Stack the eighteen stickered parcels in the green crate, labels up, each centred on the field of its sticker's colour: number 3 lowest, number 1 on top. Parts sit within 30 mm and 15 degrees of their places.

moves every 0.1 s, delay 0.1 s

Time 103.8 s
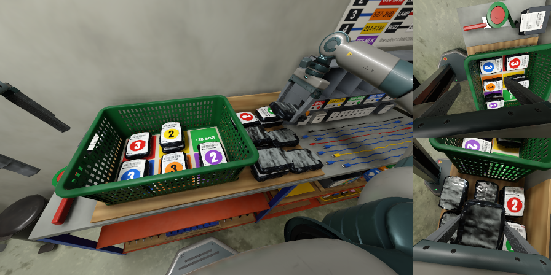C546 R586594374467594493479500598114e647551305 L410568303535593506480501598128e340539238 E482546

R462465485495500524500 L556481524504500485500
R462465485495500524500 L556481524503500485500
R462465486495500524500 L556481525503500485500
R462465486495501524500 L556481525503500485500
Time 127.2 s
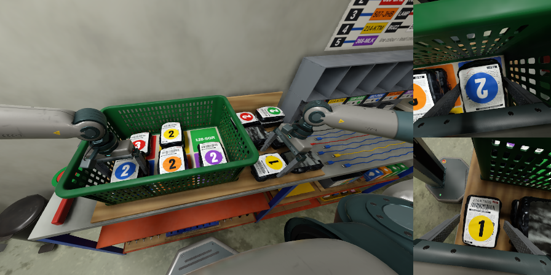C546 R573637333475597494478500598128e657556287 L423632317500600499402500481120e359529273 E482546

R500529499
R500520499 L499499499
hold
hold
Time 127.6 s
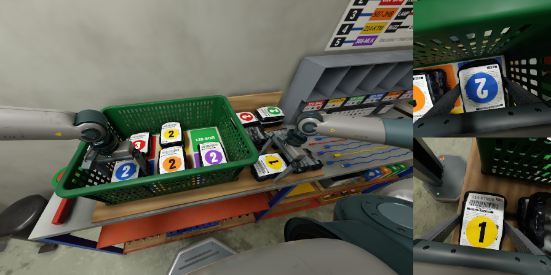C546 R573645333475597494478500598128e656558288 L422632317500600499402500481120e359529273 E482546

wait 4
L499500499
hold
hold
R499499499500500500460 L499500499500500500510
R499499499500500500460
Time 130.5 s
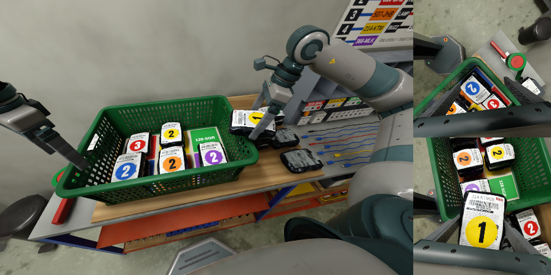C546 R538589346476597506525500597117e632554325 L399585303500600500411500545128e345518236 E482546

R438498519500523501500e442494547 L471495481499524500500
R439498520500523501500e439493543 L471495481499524500500
R439498520501523500500e437493540 L471495481500523500500
R440498520501524500500e435493536 L471495481500523500500
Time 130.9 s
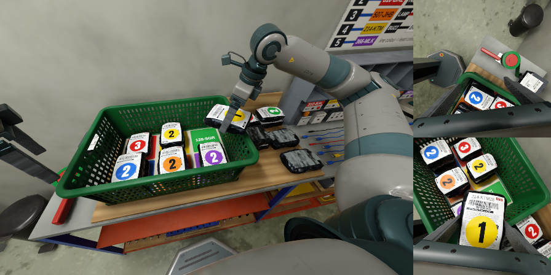C546 R518589353478597512551500586117e612552340 L389584297500600500427500569128e342523227 E482546

R440498520501524500500e433493532 L471495482500523500500
R440498520501524501500e433493527 L471495482500524501500
R440498520501524501500e432493523 L471495482500524501500
R441498520501524501500e432493519 L471495482500523501500
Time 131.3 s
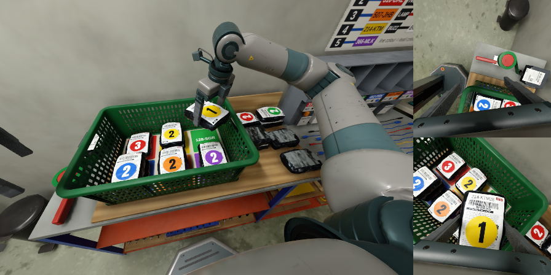C546 R497589360483597518573500569117e589549350 L379583291500600500449500586128e339529217 E482546

R441498519501523500500e432492515 L471495481499523500500
R441498519501523501500e432493511 L472495481499523500500
R441499519501523501500e432491507 L476496484500520500500
R442499520501524501500e434481502 L484495489500515501500
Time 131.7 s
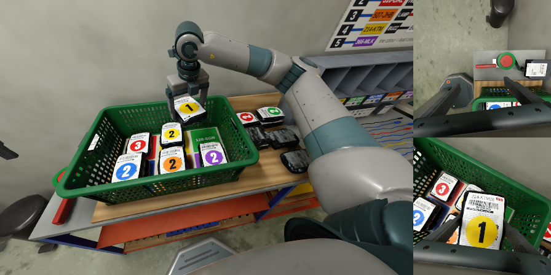C546 R477589367489597522589500546117e566547355 L369582285501600500473500596128e338534209 E482546

R446507519501523500500e437484499 L492497493
R451521518501521500500e444495497
R463538514501516501500
R478553509
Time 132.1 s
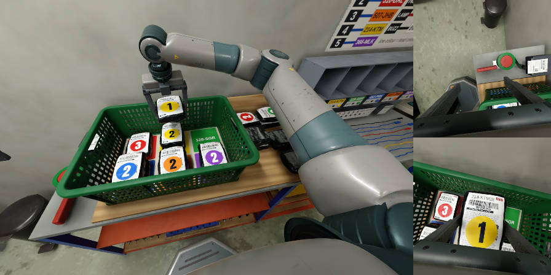C546 R459595373495597524597499523117e547544354 L367581284500600500480500598128e338535207 E482546

R491550505501504501500 L502498500500500500500
R499533501
R502513500
hold
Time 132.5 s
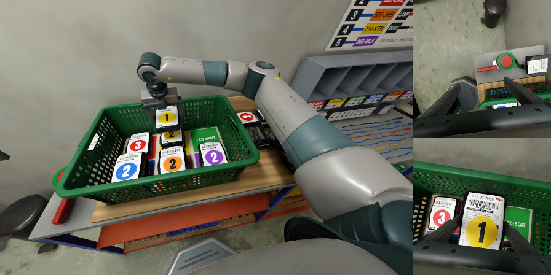C546 R456608374495597525598500519117e544551354 L367581284500600500480500598128e338535207 E482546

hold
hold
hold
hold
R502498499 L503498499
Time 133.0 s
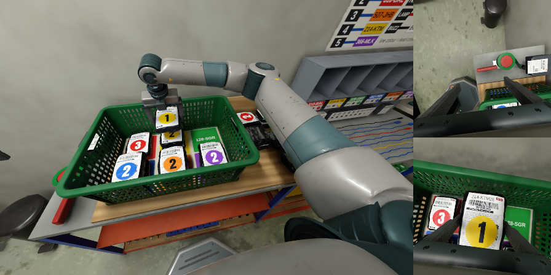C546 R457608374495597525598500520117e545551355 L367581284500600500480500598128e338535207 E482546

R503498499 L504498499
hold
R503498500
hold
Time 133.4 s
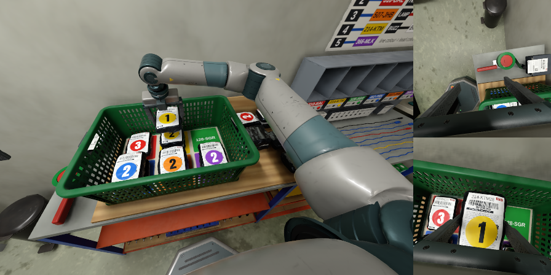C546 R457608374495597525598500520117e545551355 L368581284500600500480500598128e338535207 E482546

hold
hold
R501511499
R501524499
R501531499
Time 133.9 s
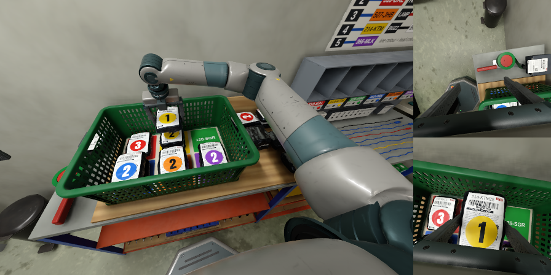C546 R457610374495597525598500520117e545553355 L368581284500600500480500598128e338535207 E482546

R501527500 L501499500
R501521499
R501516499
hold
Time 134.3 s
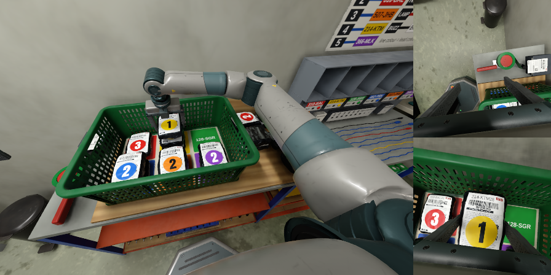C546 R457620374495597525598500520117e545559355 L368581284500600500480500598128e338535207 E482546

R501504499
hold
hold
R501503499500500500511
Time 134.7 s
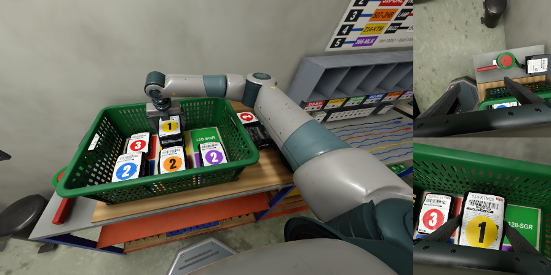C546 R457621374495597525598500520117e545559355 L368581284500600500480500598128e338535208 E482546

hold
hold
hold
R502486499
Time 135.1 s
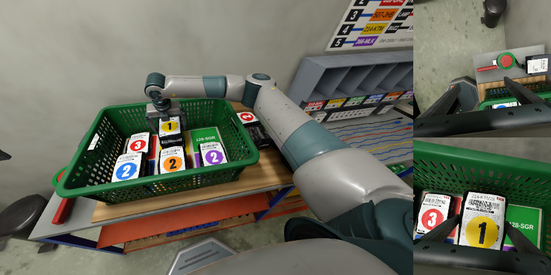C546 R457622374496597525598499520128e545559355 L368581284500600500480500598128e338535207 E482546

R502463500
R503442500
R505431499499498500500
R514432498499494500500
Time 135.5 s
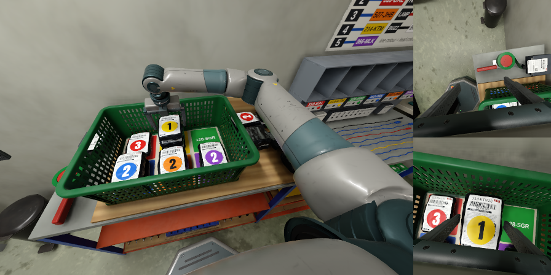C546 R457610374495597525598500520128e545551355 L368581284500600500480500598128e338535207 E482546

R528440498498488500500
R542455498497483499500
R551473499496479499500
R555488498496477498500
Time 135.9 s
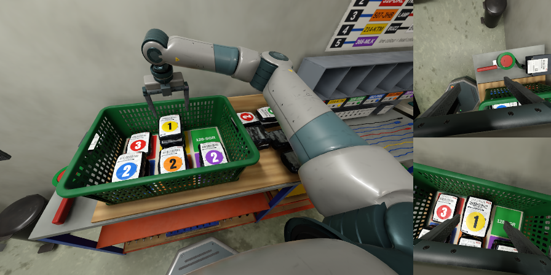C546 R467591374492597522594500533128e558543355 L368581284500600500480500598128e338535208 E482546

R556497497496476498500
R557500497496475497500
R558502497496475497500
R558502497496476497500
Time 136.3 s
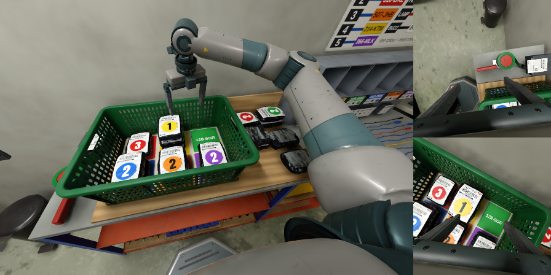C546 R485589373489598516581500559128e576545353 L368581284500600500480500598128e338535207 E482546

R558502498496476497500
R558501497497476497500
R559501498497476496500e546502485
R559501497498476496500
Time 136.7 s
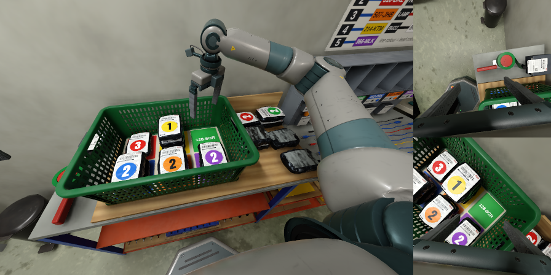C546 R504590373489599509561500579128e593547349 L367581284500600500480500598128e338535207 E482546

R559501498498475496500
R558501498498475496500
R559501498498475496500
R559502498498476495500
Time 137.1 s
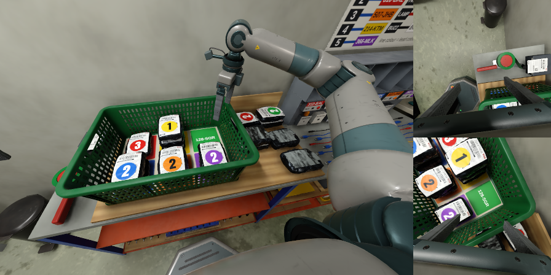C546 R523591372491600504536500593128e608548342 L367581284500600500480500598128e338535207 E482546

R559502498499476495500
R559502498499476495500
R558503499499476495500
R554513499500477496500
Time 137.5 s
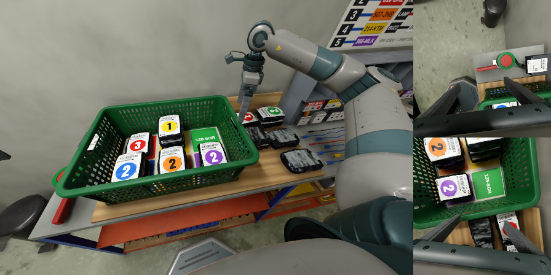C546 R543592372496600501508500600128e620550335 L367581284500600500480500598128e338535207 E482546

R547530499500480496500
R535549499500486497500
R520562499500492498500e515521487
R508556499e509516492
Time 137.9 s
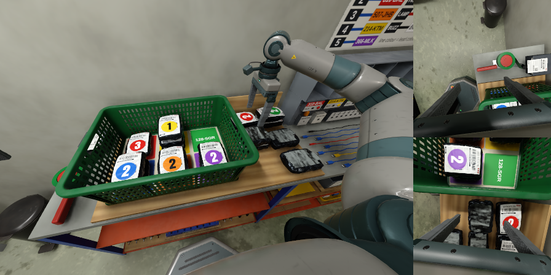C546 R558603372500600500486500599128e629556328 L367581284500600500480500598128e338535208 E482546

R502535498e504511496
Re501505499
R500502499
hold
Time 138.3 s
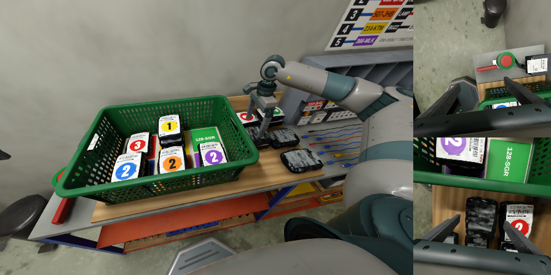C546 R559615371500600500484500599128e630559327 L367581284500600500480500598128e338535208 E482546

hold
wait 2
R500499499
R499499499
hold
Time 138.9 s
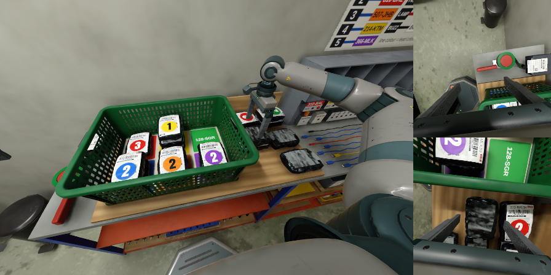C546 R559615372500600500484500599128e630559327 L367581284500600500480500598128e338535208 E482546

hold
hold
R500514497500496500500
R499529496500493500500
R500539496500493500500
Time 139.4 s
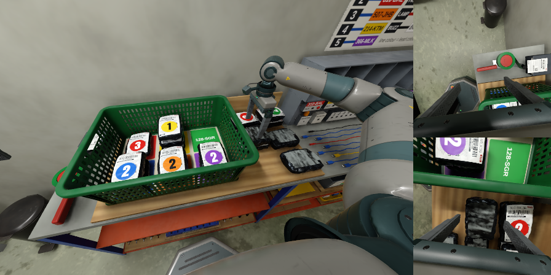C546 R558617371500600500482500598128e630560327 L367581284500600500480500598128e338535208 E482546

R500538497
R500535498
R500530499
R500521499
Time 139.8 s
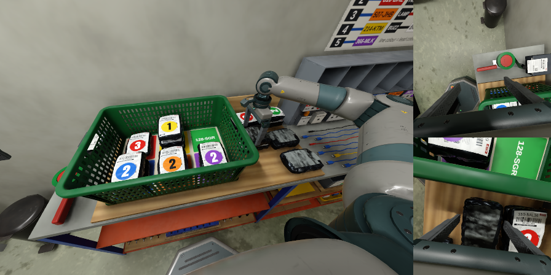C546 R558630371500600500478500597128e630565326 L367581284500600500480500598128e338535208 E482546

hold
hold
hold
R501499499
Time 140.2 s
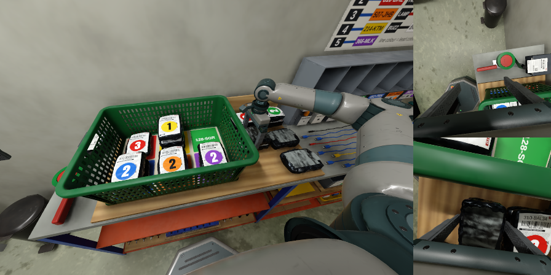C546 R558634371500600500478500597128e630566326 L367581284500600500480500598128e338535208 E482546

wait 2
R500499499500500500460
R500499499500500500460
R500499499500500500460
R500499499500500500490
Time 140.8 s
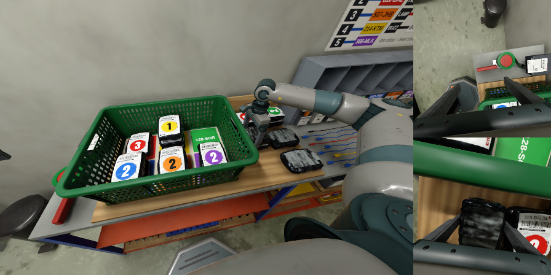C546 R558634371500600500478500597120e630566326 L367581284500600500480500598128e338535208 E482546

R500495499500500500490 L503498500
R500477499500500500490 L518494507501500496500
R500454500 L535490514502500492500
R501435500e498476504 L548486520503500488500e504483523
R501427499e497473505 L553484522503500487500
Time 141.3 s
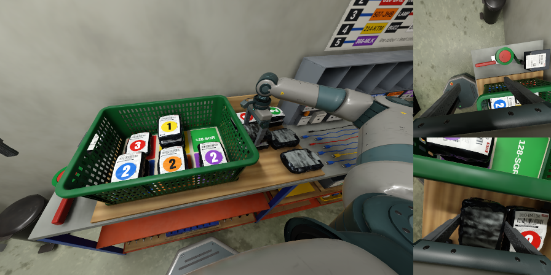C546 R558623371500600500478500597120e630562326 L376578288507600501480500598128e338532212 E482546

R500426499500500500500e495474507 L554483523503500486500
R498426498500500502500e495475505 L554483523503500486500
R494429496499500507500e496476503 L554483523503500486500
R489433494497500513500 L554483523503500486500
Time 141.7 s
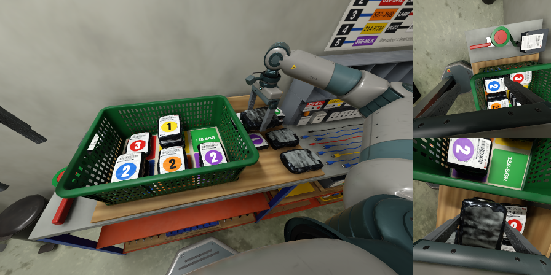C546 R557599370497600500478500597120e629553327 L394573296522598504480500598128e340526220 E482546

R485443491496500518500 L555483523503500486500
R483454490496500521500 L555482523503500486500
R482465489496500523500 L555482523503500486500e508490528
R482470490495501524500 L554482523503500486500e509489528
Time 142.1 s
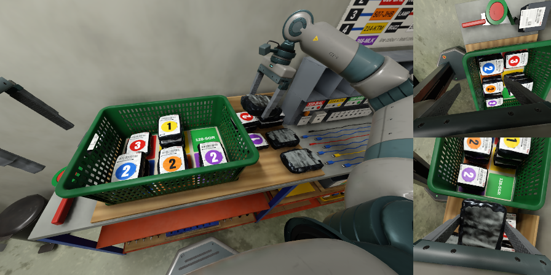C546 R552582367475597495478499597120e632550324 L413567304536593507480500598128e343522230 E482546

R481473490495501524500 L554482523503500486500e509491528
R482473490495501524500 L554482523504500486500e509493528
R481474489495500524500 L553482523504500485500e510495529
R482473489495500524500 L553482523504500485500
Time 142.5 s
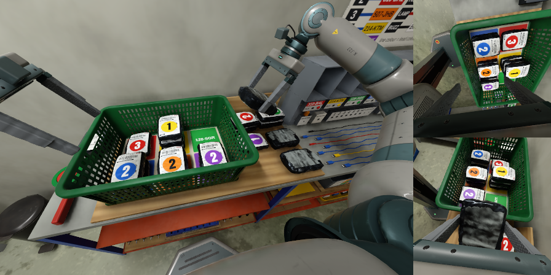C546 R546574364449585490479499598120e637552319 L431562312550586510481500598128e346519239 E482546

R482473489495500524500 L553482523503500486500
R483473490495501524500 L553482523503500486500
R483473490495501524500 L553481523503500486500e513499532
R483472490495501524500 L552481523503500486500e514499531
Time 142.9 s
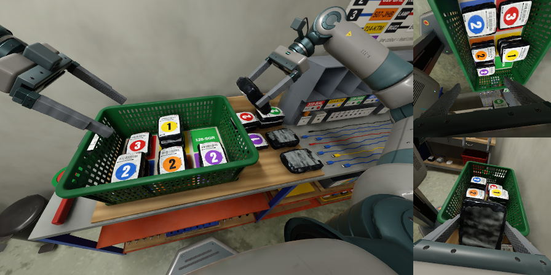C546 R540565361427567485479499598120e641555314 L449556321563577512481500598128e350518250 E482546

R483471489495500524500 L552480523503500486500e515500532
R483471489495500524500 L552481522503500486500e516502533
R484471490495500524500 L552481522503500486500
R484471490495501524500 L552481523504499486500
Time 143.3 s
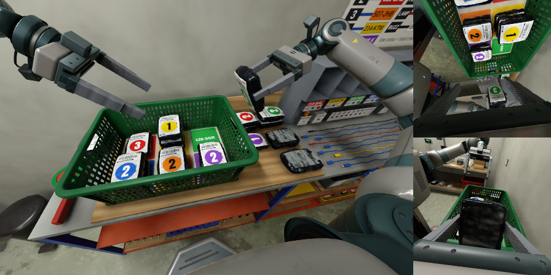C546 R534556358412543482480499598120e645557309 L466550329574566514481501598128e356517261 E482546

R485471490495501524500 L552481522504499486500
R485471490495500524500 L552480522503499486500
R486471490495500524500 L551480522503500486500e522508535
R486471490495500524500 L550480522503500486500e524508535
